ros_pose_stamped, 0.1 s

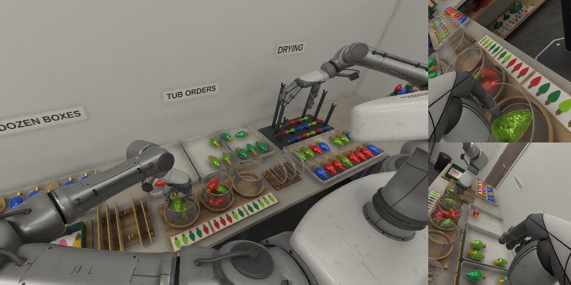R 518 -312 315, 7 16 -99, 38 91 17, 104, tips 9 -10 133, 25 112 135, 7 113 135, -11 113 131. L 461 245 90, 3 18 -98, 16 97 19, 21, tips 14 -26 134, 17 -76 135, 7 -49 68, -11 -47 60. Base. Camera 31 328 685, 69 -37 -62, -46 -89 2
right_pose: {position: {x: 0.5176, y: -0.3117, z: 0.3147}, orientation: {x: 0.194, y: 0.977, z: 0.083, w: 0.018}}
right_gripper: {position: 0.1037}
right_thumb: {thumb_x: 0.0088, thumb_y: -0.0100, thumb_z: 0.1331}
right_index: {index_x: 0.0249, index_y: 0.1123, index_z: 0.1349}
right_middle: {middle_x: 0.0065, middle_y: 0.1127, middle_z: 0.1353}
right_ring: {ring_x: -0.0114, ring_y: 0.1131, ring_z: 0.1313}
left_pose: {position: {x: 0.4605, y: 0.2452, z: 0.0902}, orientation: {x: 0.082, y: 0.992, z: 0.093, w: 0.007}}
left_gripper: {position: 0.0208}
left_thumb: {thumb_x: 0.0145, thumb_y: -0.0255, thumb_z: 0.1338}
left_index: {index_x: 0.0170, index_y: -0.0765, index_z: 0.1352}
left_middle: {middle_x: 0.0069, middle_y: -0.0486, middle_z: 0.0675}
left_ring: {ring_x: -0.0108, ring_y: -0.0468, ring_z: 0.0604}
base: {forward: 0.0000, left: 0.0000, turn_left: 0.000}

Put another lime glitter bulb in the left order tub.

right_pose: {position: {x: 0.5176, y: -0.3117, z: 0.3146}, orientation: {x: 0.194, y: 0.977, z: 0.083, w: 0.017}}
right_thumb: {thumb_x: 0.0088, thumb_y: -0.0099, thumb_z: 0.1331}
right_index: {index_x: 0.0249, index_y: 0.1122, index_z: 0.1349}
right_middle: {middle_x: 0.0065, middle_y: 0.1127, middle_z: 0.1354}
right_ring: {ring_x: -0.0114, ring_y: 0.1130, ring_z: 0.1314}
left_pose: {position: {x: 0.4612, y: 0.2478, z: 0.0768}, orientation: {x: 0.082, y: 0.988, z: 0.131, w: 0.009}}
left_gripper: {position: 0.0057}
left_thumb: {thumb_x: 0.0154, thumb_y: -0.0384, thumb_z: 0.1309}
left_index: {index_x: 0.0183, index_y: -0.0641, index_z: 0.1324}
left_middle: {middle_x: 0.0069, middle_y: -0.0482, middle_z: 0.0678}
left_ring: {ring_x: -0.0108, ring_y: -0.0462, ring_z: 0.0603}
base: {forward: -0.0002, left: 0.0001, turn_left: 0.000}
